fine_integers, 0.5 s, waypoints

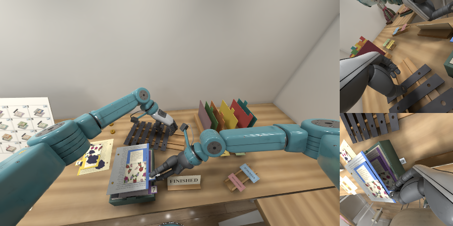R 310 26 120, -30 95 -2, 9 0 -100, 0, tips 16 41 124, 21 53 125, 4 52 124. L 525 -38 64, -1 -3 -100, 30 95 -3, 34, tips 16 -22 125, 21 -71 125, 4 -71 125. Base. Head -7 44. Camera 156 -10 551, 72 -9 -69, -13 -99 0
31046,2626,12008,-15675,-3080,1677,0,1552,4063,12365,2065,5303,12513,419,5207,12449,52548,-3814,6361,-4792,-31006,492,3404,1558,-2196,12481,2141,-7113,12525,371,-7089,12537,0,0,0,-1261,7635

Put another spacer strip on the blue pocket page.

30923,2597,11763,-15671,-3077,1668,0,1628,5179,11941,2043,4539,12205,431,4996,12345,52544,-3815,6366,-4793,-31007,493,3378,1571,-2199,12482,2139,-7119,12522,368,-7092,12538,28,-4,0,-1261,7635
